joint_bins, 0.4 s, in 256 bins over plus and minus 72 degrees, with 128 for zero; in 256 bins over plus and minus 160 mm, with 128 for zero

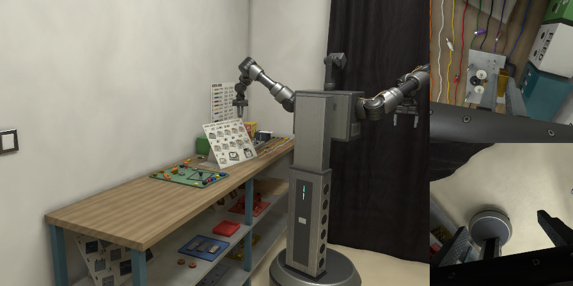R joints 124 27 -124 91 -73 29 149, 568 -273 257, 0 0 -100, 0 -100 0, 110. L joints 28 136 -65 99 -57 35 93, 109 734 268, -1 0 -100, -32 95 0, 14. Torso joints 764. Base. Camera -1901 -1001 612, 69 69 -20, 71 -71 0

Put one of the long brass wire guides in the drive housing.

128 128 128 128 128 128 128 255 129 108 127 132 133 107 145 0 128 128 128 128
